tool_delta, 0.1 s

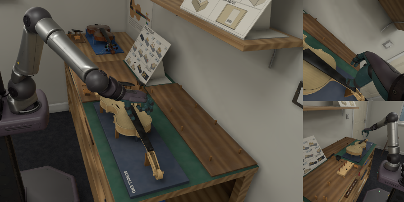R 4 581 862, 30 95 4, 87 -29 39, 48, tips 15 12 125, 24 74 126, 6 74 125, -10 40 66, -21 39 60. Base. Camera 775, 4 52 86, 100 -8 0

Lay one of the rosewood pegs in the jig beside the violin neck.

R576498494504488497484t500510500i500493500m500495500r500500500l500500500 B500500500
